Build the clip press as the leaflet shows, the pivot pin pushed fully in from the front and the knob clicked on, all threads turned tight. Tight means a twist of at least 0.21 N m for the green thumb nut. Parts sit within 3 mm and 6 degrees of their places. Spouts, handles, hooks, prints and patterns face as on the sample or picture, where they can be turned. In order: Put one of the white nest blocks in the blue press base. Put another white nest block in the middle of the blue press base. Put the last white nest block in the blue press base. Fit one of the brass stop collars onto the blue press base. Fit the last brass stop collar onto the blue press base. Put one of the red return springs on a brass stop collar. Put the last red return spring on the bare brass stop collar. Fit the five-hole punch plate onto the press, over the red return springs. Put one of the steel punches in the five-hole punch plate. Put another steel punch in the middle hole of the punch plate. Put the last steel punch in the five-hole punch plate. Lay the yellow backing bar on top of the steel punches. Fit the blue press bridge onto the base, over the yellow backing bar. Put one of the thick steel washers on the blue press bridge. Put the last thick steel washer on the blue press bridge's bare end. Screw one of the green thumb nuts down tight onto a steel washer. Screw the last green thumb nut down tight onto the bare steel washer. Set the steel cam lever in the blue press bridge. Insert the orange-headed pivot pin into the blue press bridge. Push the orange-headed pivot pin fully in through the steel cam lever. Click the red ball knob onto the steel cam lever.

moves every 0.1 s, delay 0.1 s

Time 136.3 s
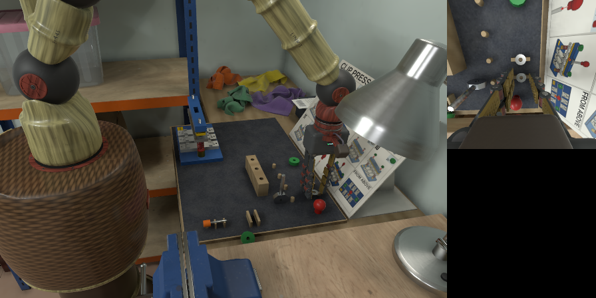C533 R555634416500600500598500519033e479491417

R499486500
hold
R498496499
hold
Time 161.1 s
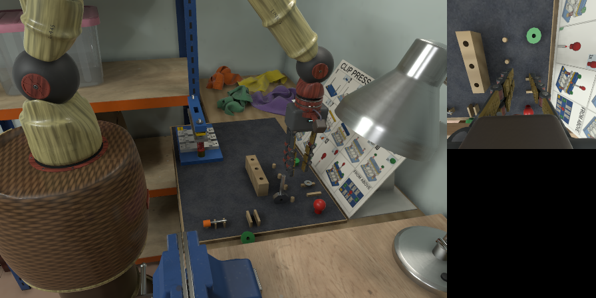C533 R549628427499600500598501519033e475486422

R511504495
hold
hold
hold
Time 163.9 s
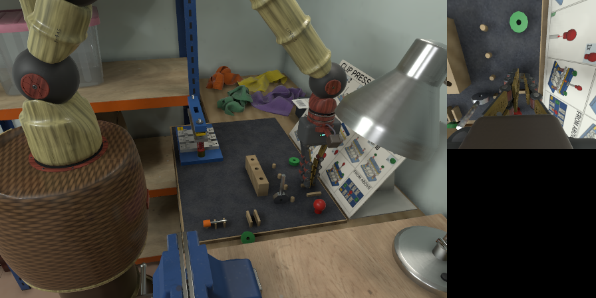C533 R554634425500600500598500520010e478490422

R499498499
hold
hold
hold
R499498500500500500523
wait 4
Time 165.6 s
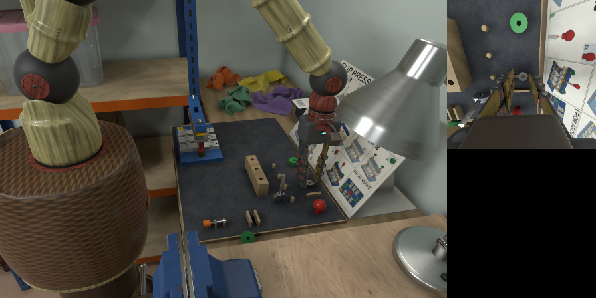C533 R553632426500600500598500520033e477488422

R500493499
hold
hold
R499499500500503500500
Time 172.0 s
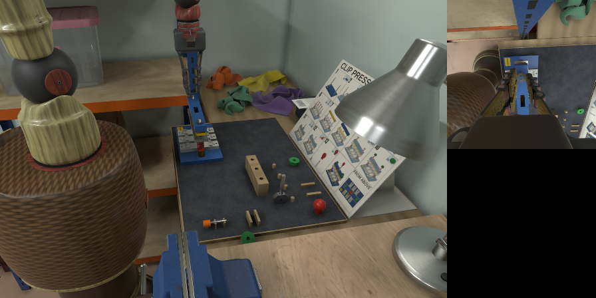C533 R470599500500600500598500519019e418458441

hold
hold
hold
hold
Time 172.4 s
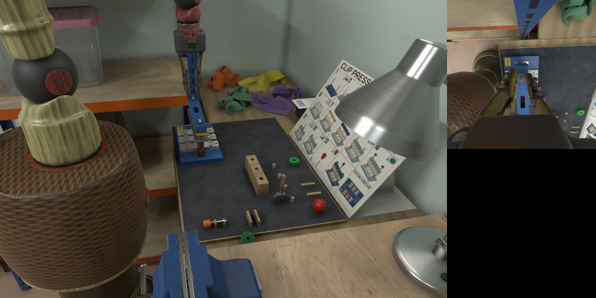C533 R470599500500600500598500519019e418458441

R500500500
R500501500
R499503499
R499503499
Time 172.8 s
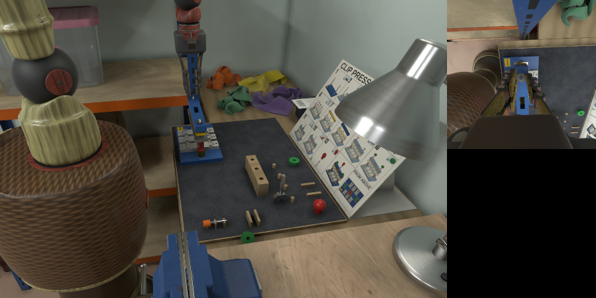C533 R470600500500600500598500519019e419458442

R499503499
R499503499
R499504499
R499499499
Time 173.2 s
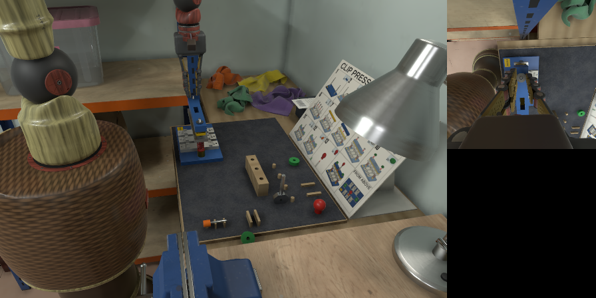C533 R470601500501600500598500519019e419459443

hold
hold
R499497499
hold
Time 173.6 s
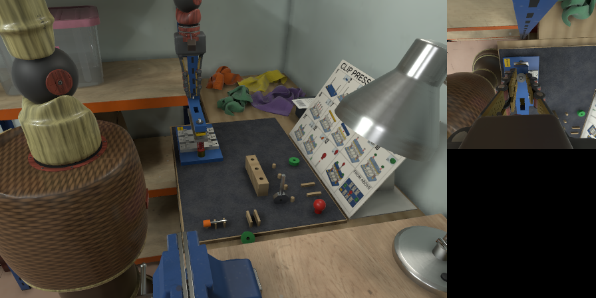C533 R470601500500600500598500519019e419459443

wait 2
R499497499
R499496499501501500500
R499497499
R499500498
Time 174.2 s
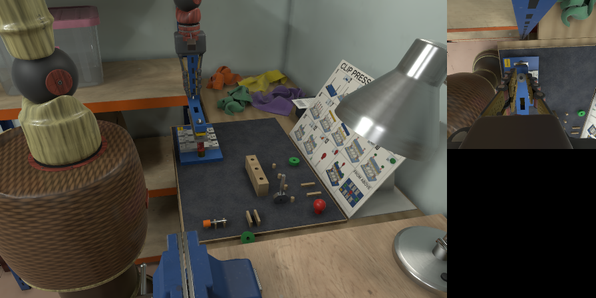C533 R470600500500600500598500518019e419458442

R499503498
R499504499
hold
R499500499
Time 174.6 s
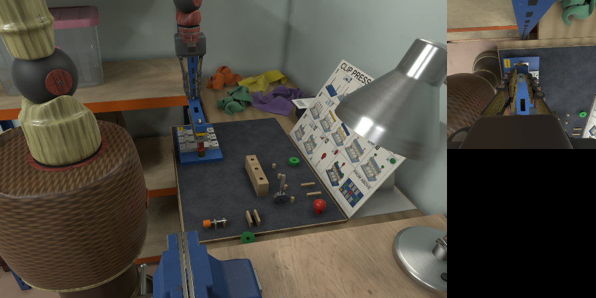C533 R470602500500600500598500518019e420459443

hold
hold
R499502499500500500511
R499504499
R499503499
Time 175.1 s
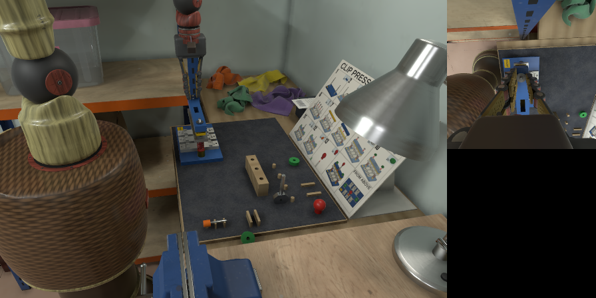C533 R470603500500600500598500518019e420459443

R499500499
hold
hold
hold
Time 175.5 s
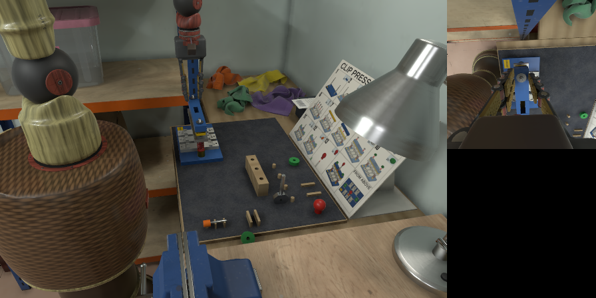C533 R470604500500600500598500518030e420459444

hold
hold
R501487498500499500515
R504477496500498500500
R514474489500495500500
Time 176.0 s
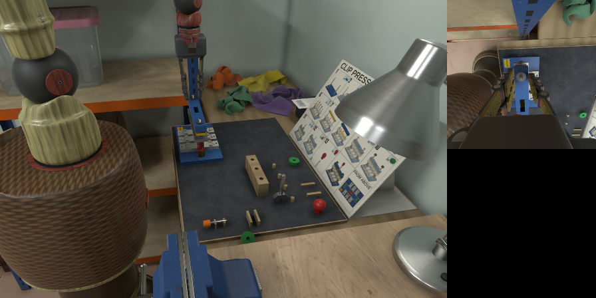C533 R470601500500600500598500519030e420459443

R525481481500491500500
R538495475500486500500
R545509472500482500500
R547519470500481500500
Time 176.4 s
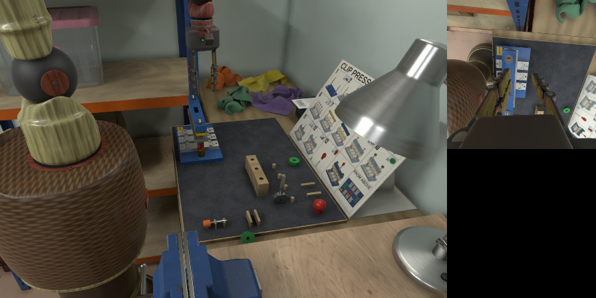C533 R482596492500600501594500534045e421457439

R547521470499480499500
R545522469499480499500
R545522469500480499500
R546522469500480499500
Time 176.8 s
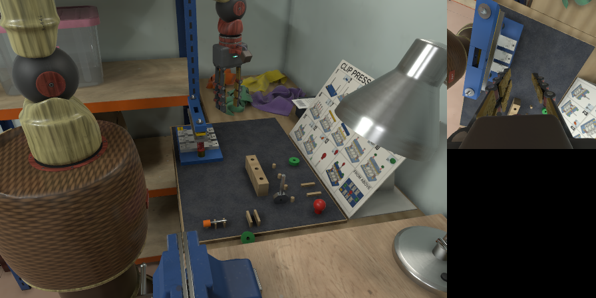C533 R501605481499600500581501558045e434462441

R547522469500480498500
R547522470500480498500
R546522470499481498500
R546522470499481499500
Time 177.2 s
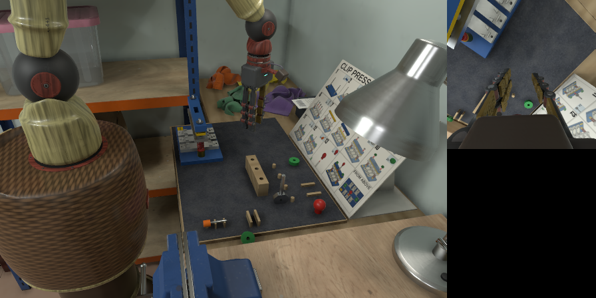C533 R523615467499600501559500581045e453472440

R546522470500480499500
R546521470500481499500
R543520471500484498500
R534516477500490498500
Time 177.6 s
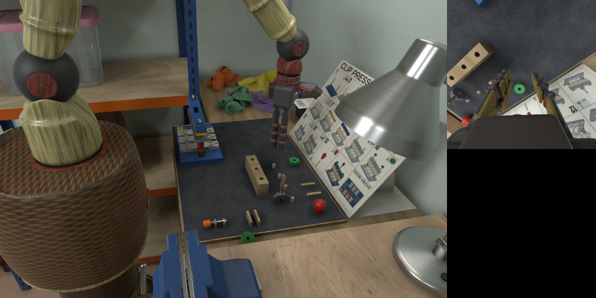C533 R540623457499600501539500592045e465479437

R523511484
R512504492499498499500
R503501496499499499500
hold
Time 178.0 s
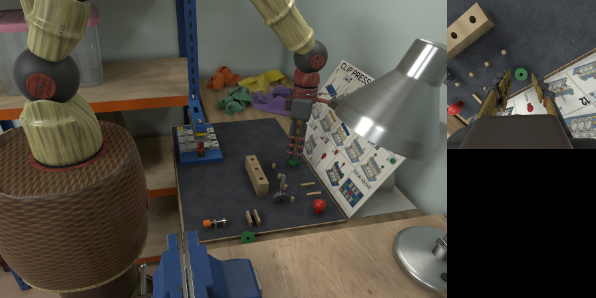C533 R549628451499600500532500595045e473486435

hold
R500507499
R500516499
R499519499
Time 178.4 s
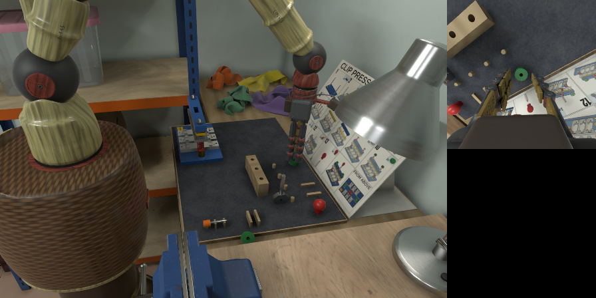C533 R548631451500600500533500595045e475488435

R499514499
R498506499
R498501499
hold
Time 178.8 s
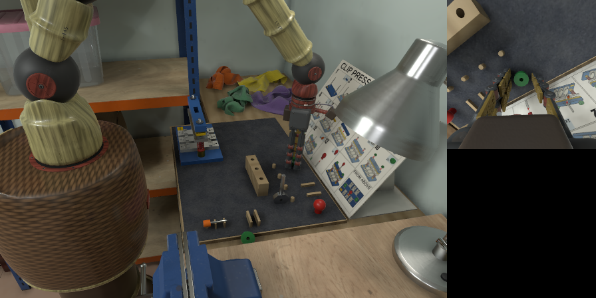C533 R548636451500600500533500595045e476490435

R499498499500500500475
hold
hold
hold
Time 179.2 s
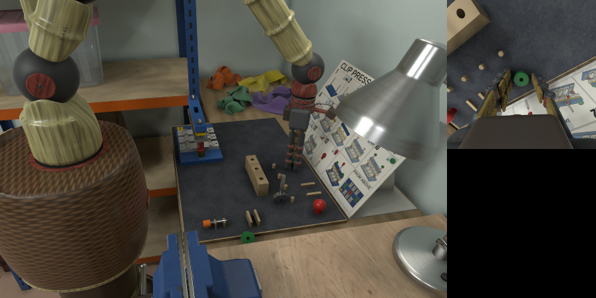C533 R548635451500600500533500595045e476490435

hold
hold
hold
hold
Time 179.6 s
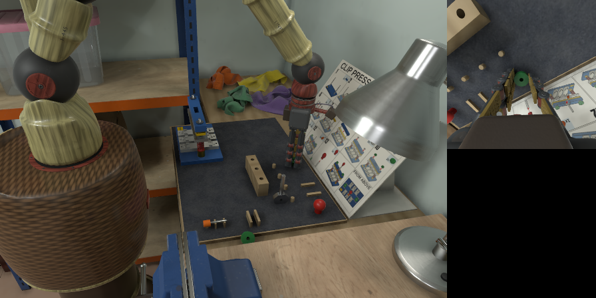C533 R548635451500600500533500595030e476490435

hold
hold
hold
hold
R498490500
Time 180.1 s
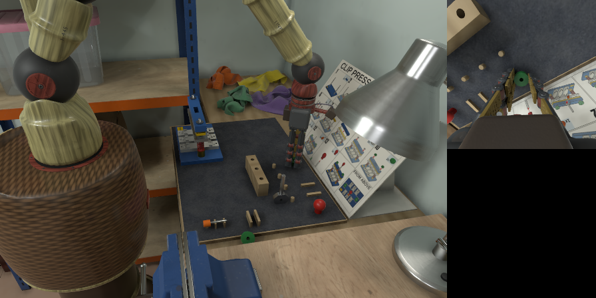C533 R548635451500600500533500595029e476490435

R493481503
R482474510501497500500
R468473518500493500500
R460474523500489500500
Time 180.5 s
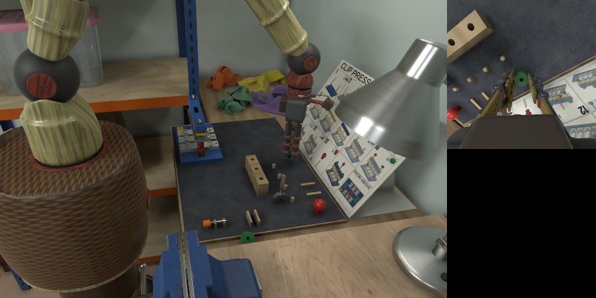C533 R542627455501600500528500596029e469483436

R457476526500487500500
R457478526500485501500
R457477526500485501500
R456477525500485501500
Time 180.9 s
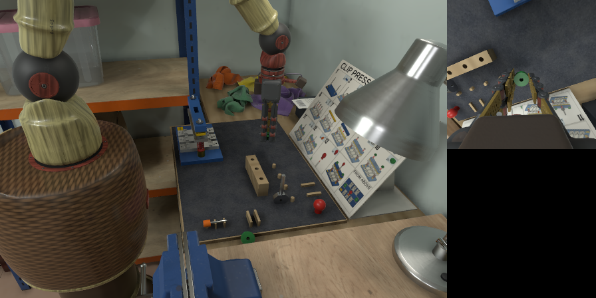C533 R526619465501600500512500599029e458475439

R455477525501486501500
R455478525501485502500
R456477526500485502500
R457477526500485501500
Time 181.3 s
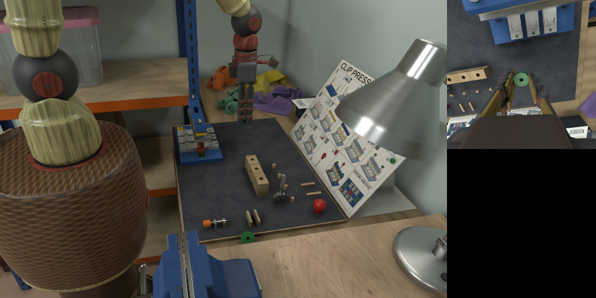C533 R508610475501600500491500600029e443467441

R456477526500486501500
R456478526501486501500
R456477526501485501500
R456477526501485501500
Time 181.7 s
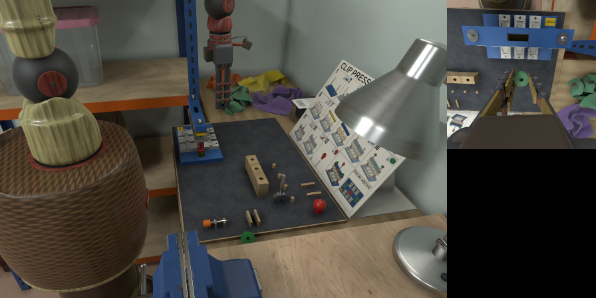C533 R491602486501600500471501596029e430461441

R456477526500486501500
R460481524500489501500
R465488521500492501500
R477498514
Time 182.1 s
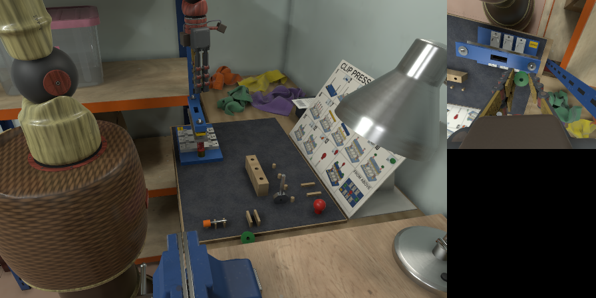C533 R472594498501600499454501589029e417457438

R488506507
R496506501
R499502499
hold
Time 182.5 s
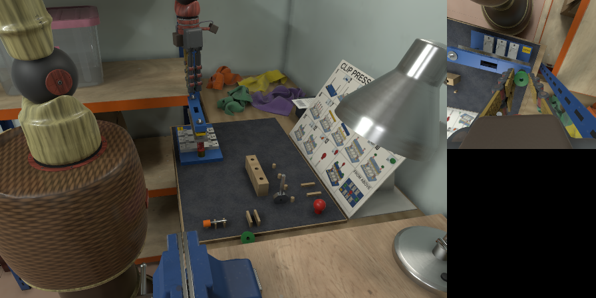C533 R470596500500600500453500588029e417457440

hold
hold
hold
R500500499
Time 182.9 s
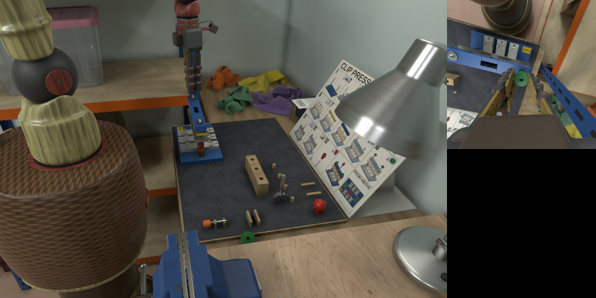C533 R469596500500600500453500588029e417457440

R500502499
R499503499
R499503499
R499504499
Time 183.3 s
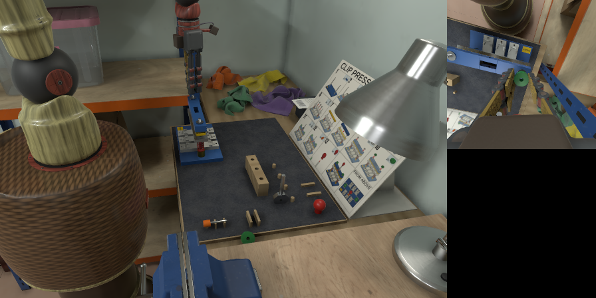C533 R469597500500600500453500588029e417457440

R499504499
R499504499
R499503499
R499503499
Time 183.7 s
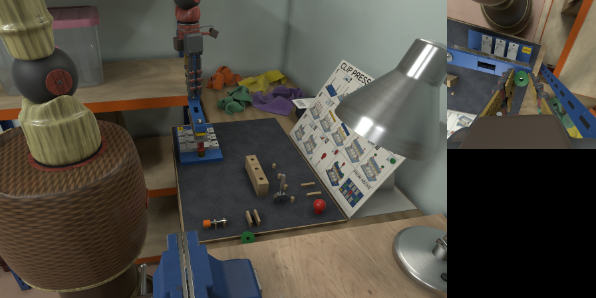C533 R469600500500600500453500588029e419458442

R499503499
R499504499
R499504499
R499503499
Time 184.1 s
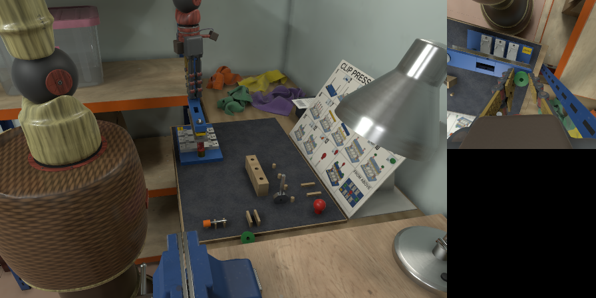C533 R469601500500600500453501588029e419459443

hold
hold
R500503499501512500500
R499503499501527500500
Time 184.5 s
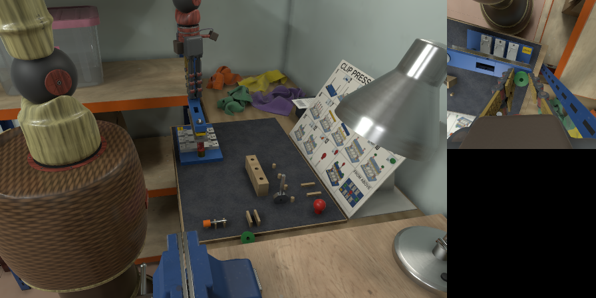C533 R469601500501600500454501589029e419459443

R500503500501541500500
R500503500500549500500
R500503500501554500500
R500503499501555500500
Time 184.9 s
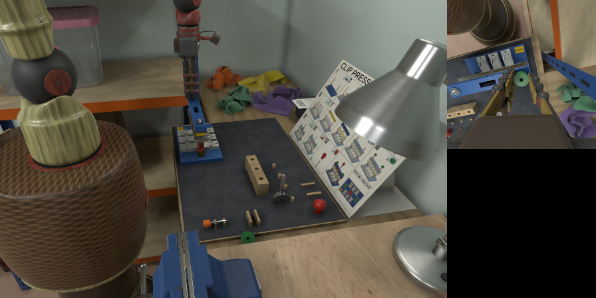C533 R469601500500600500520500598029e420459443

R500503499501556500500
R500503499500555500500
R499503499500555500500
R499503499501555500500
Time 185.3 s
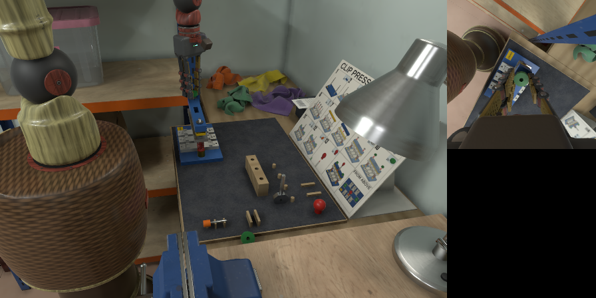C533 R470601500500600500583500556029e420459443

R499503499501556500500
R499503499500556500500
R499503499500555500500
R499503499500555500500
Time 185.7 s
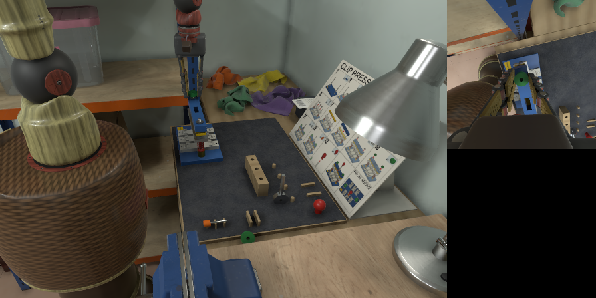C533 R470601500500600500600500492029e420459443

R499503499501555500500
R499503499500556499500
R499503499500556499500
R499503499501555500500
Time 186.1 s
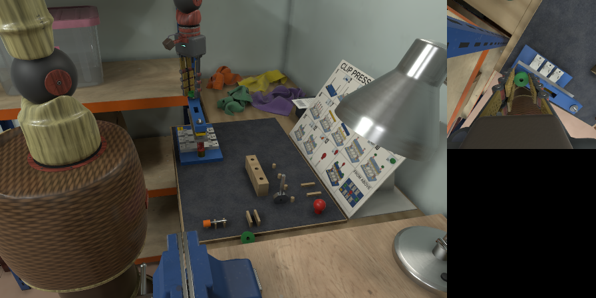C533 R470601500500600500565500424028e420459443

R499503499501555500500
R499503499501552500510
R498503499500538500500
R498503499500523500500
